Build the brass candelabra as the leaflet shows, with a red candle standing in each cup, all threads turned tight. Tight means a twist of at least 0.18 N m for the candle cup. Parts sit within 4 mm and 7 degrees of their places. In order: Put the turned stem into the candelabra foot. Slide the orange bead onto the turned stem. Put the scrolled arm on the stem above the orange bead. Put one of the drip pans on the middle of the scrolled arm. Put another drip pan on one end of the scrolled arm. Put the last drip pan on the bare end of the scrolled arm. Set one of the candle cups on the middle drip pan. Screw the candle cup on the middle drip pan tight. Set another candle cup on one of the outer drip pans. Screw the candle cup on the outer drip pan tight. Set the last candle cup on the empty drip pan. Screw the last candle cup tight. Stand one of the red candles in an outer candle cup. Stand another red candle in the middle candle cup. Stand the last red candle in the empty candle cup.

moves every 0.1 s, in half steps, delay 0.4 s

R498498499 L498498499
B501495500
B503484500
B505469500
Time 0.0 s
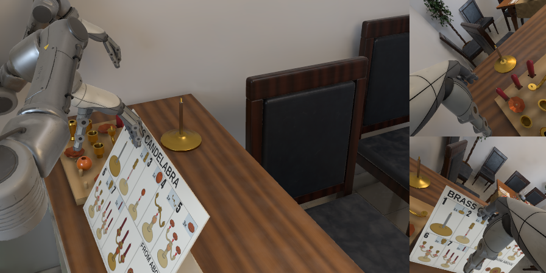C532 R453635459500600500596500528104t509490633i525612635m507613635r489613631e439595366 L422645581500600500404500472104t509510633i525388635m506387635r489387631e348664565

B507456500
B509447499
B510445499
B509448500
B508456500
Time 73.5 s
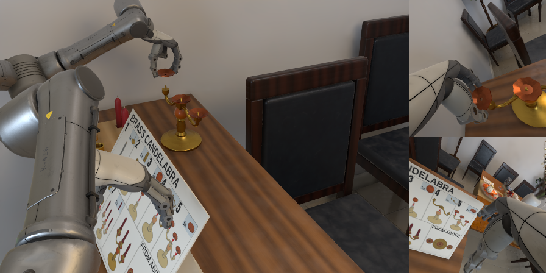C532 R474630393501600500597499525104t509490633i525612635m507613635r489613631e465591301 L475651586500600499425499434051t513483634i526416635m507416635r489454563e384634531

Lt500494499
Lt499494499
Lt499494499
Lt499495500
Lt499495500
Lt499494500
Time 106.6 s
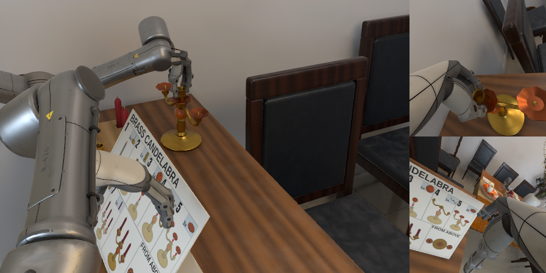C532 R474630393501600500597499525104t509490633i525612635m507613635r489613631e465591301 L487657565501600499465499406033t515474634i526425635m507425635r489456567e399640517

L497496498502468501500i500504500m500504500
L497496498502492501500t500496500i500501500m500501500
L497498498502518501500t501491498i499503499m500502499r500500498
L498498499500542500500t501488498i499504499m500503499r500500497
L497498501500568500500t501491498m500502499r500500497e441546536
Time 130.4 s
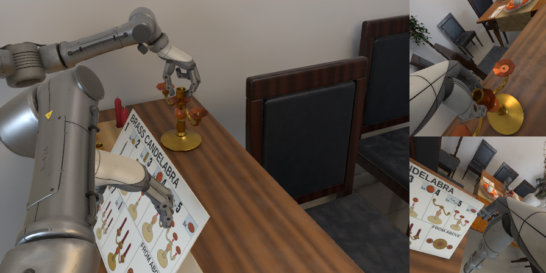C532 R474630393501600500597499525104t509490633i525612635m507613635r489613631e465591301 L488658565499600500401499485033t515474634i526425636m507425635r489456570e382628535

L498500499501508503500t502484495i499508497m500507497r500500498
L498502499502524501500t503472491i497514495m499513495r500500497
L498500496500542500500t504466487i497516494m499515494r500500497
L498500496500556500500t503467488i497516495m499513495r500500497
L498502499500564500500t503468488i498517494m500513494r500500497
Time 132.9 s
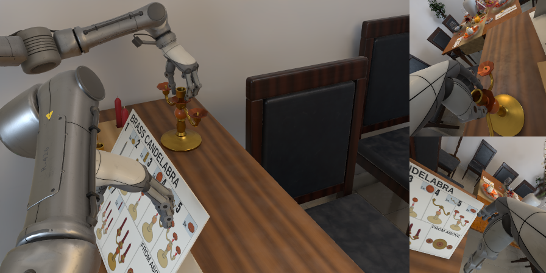C532 R474630393501600500597499525104t509490633i525612635m507613635r489613631e465591301 L488659564500600500415500553038t514477634i526423635m506423635r489456565e395616534

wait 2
L497480498
L496462495t500502500i500498500m500498500
L492446483500492500500t500503500i500497500m500497500
L487442465500482500500
L472462441500472500500
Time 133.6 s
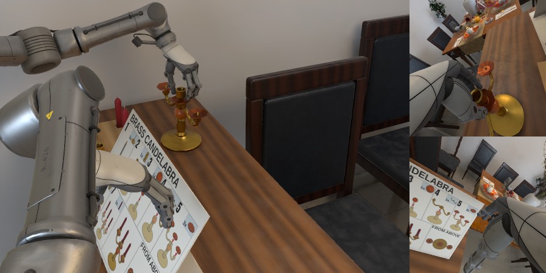C532 R474630393501600500597499525104t509490633i525612635m507613635r489613631e465591301 L488659564500600500415500553040t514478634i525422635m507422635r489457571e395616534

L454488420499464502500
L438512412497462501500
L428524413498464499500
L419532423498464499500
L414538435497464501500
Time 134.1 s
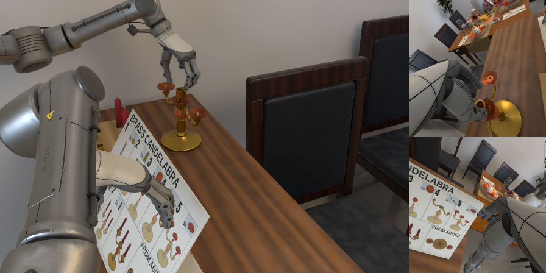C532 R474630393501600500597499525104t509490633i525612635m507613635r489613631e465591301 L485648558500600501409500542045t514480634i525419635m507419635r489457571e385618538

L408540447499464502500e414554482
L401542457499466502500e411554476
L398542470499468502500
L396544480499468502500
L397546493499470502500
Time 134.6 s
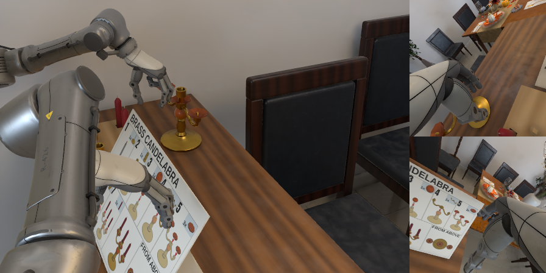C532 R474630393501600500597499525104t509490633i525612635m507613635r489613631e465591301 L466654537501600500400501508045t514480634i525419635m507419635r489457571e358633539

L406546501499474502500
L432542506501484503500
L461534505501494503500
L483520504
hold
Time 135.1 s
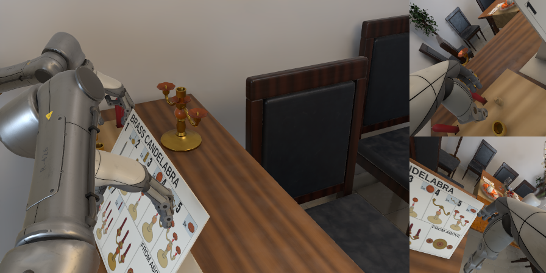C532 R474630393501600500597499525104t509490633i525612635m507613635r489613631e465591301 L439665530501600500402501478045t514480634i525419635m507419635r489457571e331645532

hold
hold
L499508497
L499520497
L501538498
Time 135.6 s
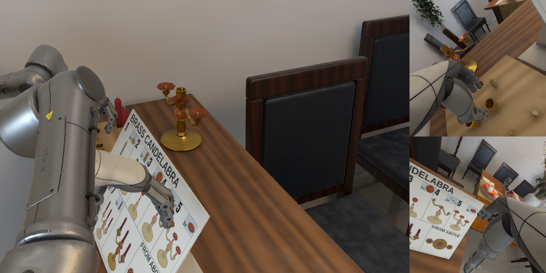C532 R474630393501600500597499525104t509490633i525612635m507613635r489613631e465591301 L429673532500600500404500471046t514480634i525419635m507419635r489457571e320648527

L499552497
L498550499
L497538498
L498526499
L499516497
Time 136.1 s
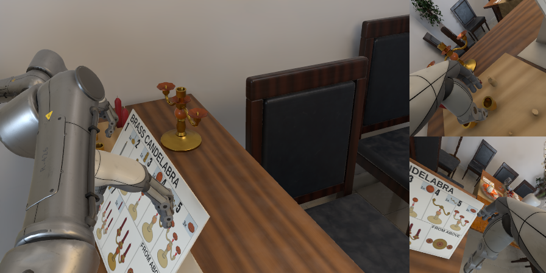C532 R474630393501600500597499525104t509490633i525612635m507613635r489613631e465591301 L430677532500600500404500471046t514480634i525419635m507419635r489457571e320650525

L499508497
hold
hold
Lt500497500i500502500m500502500
Lt501494500i500505500m500505500
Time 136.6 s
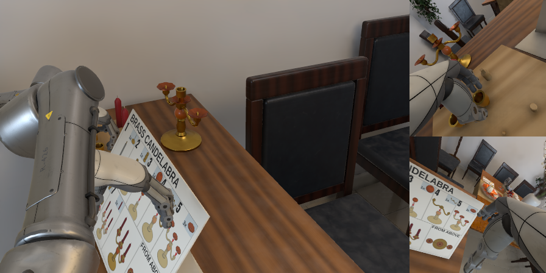C532 R474630393501600500597499525104t509490633i525612635m507613635r489613631e465591301 L430687532500600500404500471046t514480634i525419635m507419635r489457571e319654521

Lt501491500i500508500m500508500
Lt502490500i500510500m500510500
Lt502490500i500511500m500511500
Lt500499500i500501500m500501500
Lt500495498i500501499m500500499r500500498
Lt501490496i499502498m500501497r500500497
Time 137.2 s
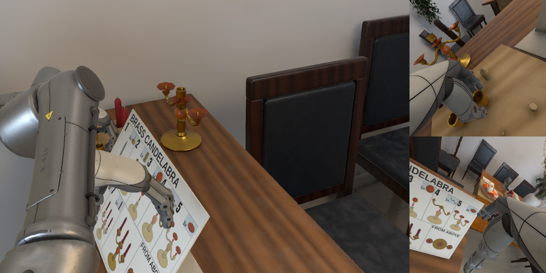C532 R474630393501600500597499525104t509490633i525612635m507613635r489613631e465591301 L430688532500600500404500471036t514475634i525423635m507423635r489457571e319654521

Lt501490497m500503498r500500497
Lt501490498i499507499m500506499r500500497
Lt500491499i499507499m500506499r500500497
Lt500491499r500500497
Lt500490497r500499497
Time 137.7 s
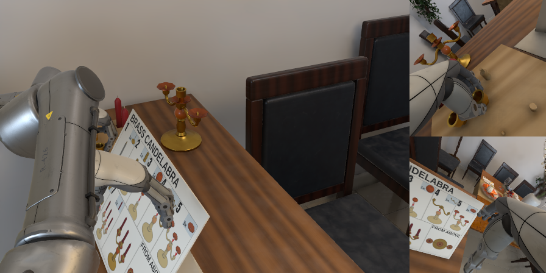C532 R474630393501600500597499525104t509490633i525612635m507613635r489613631e465591301 L430688532500600500404500471026t515470634i526428635m507428635r489457569e319654521

Lt501489497r500499497
Lt501489497r500499497
Lt500489497r500499497
Lt500489497
L498494499t500489497r500499499
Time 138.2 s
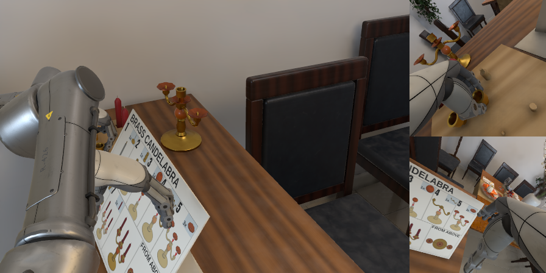C532 R474630393501600500597499525104t509490633i525612635m507613635r489613631e465591301 L430688532500600500404500471025t515470634i525429635m507429635r489456565e319654521

L498480499500498500500t500489497r500498499
L500460500500496500500t500489497
L512434508500484500500t500489497
L525414514500470500500t500490497
L539406521500462500500t500490497
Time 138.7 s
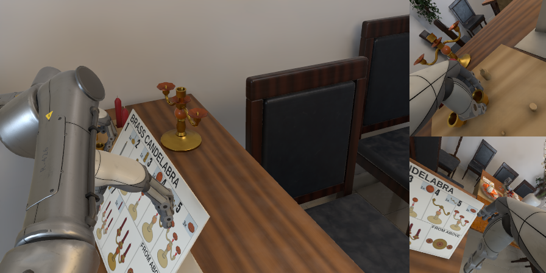C532 R474630393501600500597499525104t509490633i525612635m507613635r489613631e465591301 L430688532500600500404500471025t515470634i525429635m507429635r489455561e319654521

L549408524502462501500t500489497
L555414526502460501500t500489498
L557422525502460501500t500489498
L561428523501462498500t500489498
L565432521501462498500t500489497
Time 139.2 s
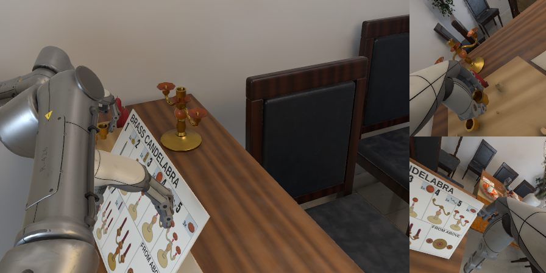C532 R474630393501600500597499525104t509490633i525612635m507613635r489613631e465591301 L435670535500600499412500453025t515470633i525429635m507429635r489453560e330652526

L567440517502462501500t500489497
L568448516502462501500t500489497
L571454512503460499500t500490497
L570460510503460499500t500490497
L572468506503462499500t500489497e594452487
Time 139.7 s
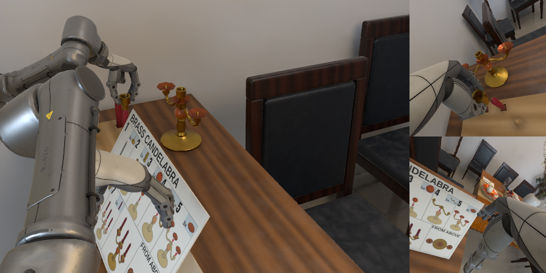C532 R474630393501600500597499525104t509490633i525612635m507613635r489613631e465591301 L451650542500600500435500424025t515470634i525429635m507429635r489453560e359646530

L574476503503464499500t500489497e576424508
L574484500501462498500t500490497e568410513
L572494499501462498500t500490497e572420496
L573506497501462498500t500490498e583442471
L575520491501462498500t500490498e590466446
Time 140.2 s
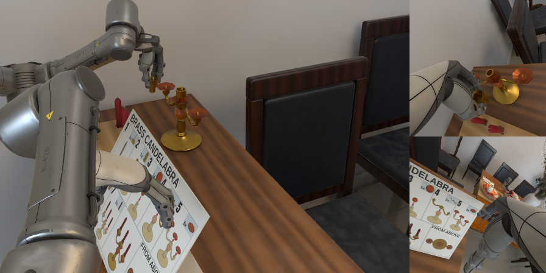C532 R474630393501600500597499525104t509490633i525612635m507613635r489613631e465591301 L471639546499600500466500406025t515470634i525429635m507429635r489453560e388636528

L572540485501466498500t500490498e584482433
L564556482501474498500t500489497
L539554487501486498500t500489497
L513544494t500489497
L499526497t500490497
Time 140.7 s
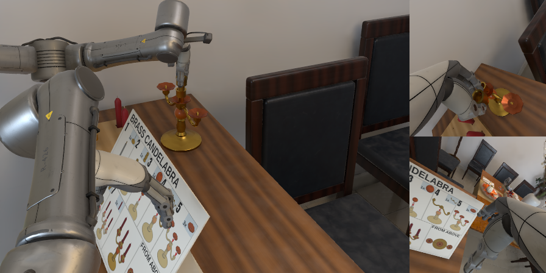C532 R474630393501600500597499525104t509490633i525612635m507613635r489613631e465591301 L491640546499600501502501400025t515470634i525429635m507429635r489453560e408618523

Lt500490497
Lt500490498
Lt500490498
Lt500490498
Lt500489497m500504498
